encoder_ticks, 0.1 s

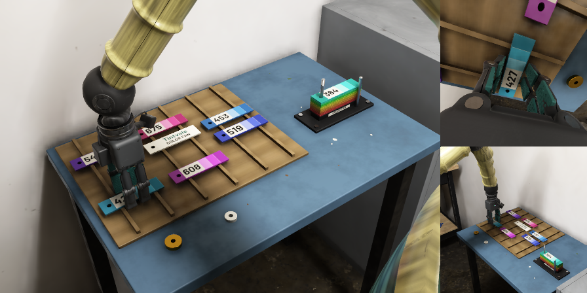R joints 119 16 22 97 -50 -36 143, 766 -174 816, -1 0 -100, -98 19 1, 43. Torso joints 662. Base. Camera 133 187 1500, 55 -53 -64, -71 -70 -3
3400,2232,2299,3150,1478,1634,3671,43,662,0,0,2048

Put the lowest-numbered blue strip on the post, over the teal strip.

3399,2232,2299,3150,1478,1636,3671,43,662,0,0,2048
